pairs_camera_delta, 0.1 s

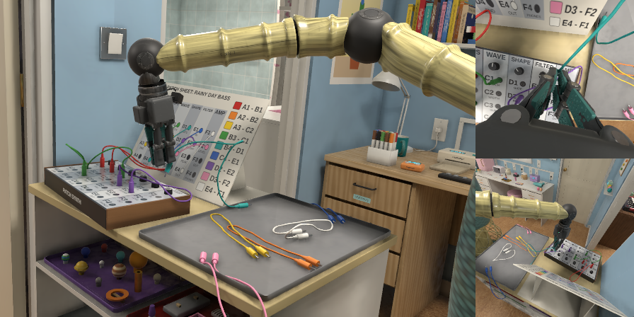R -176 -5 1138, 9 94 34, 58 23 -78, 6. Base. Camera 1217, 8 -97 -23

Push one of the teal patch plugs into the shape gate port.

position x=-13 y=-1 z=-3 rotation rx=+5.8 ry=-15.3 rz=-7.6 grip=-6
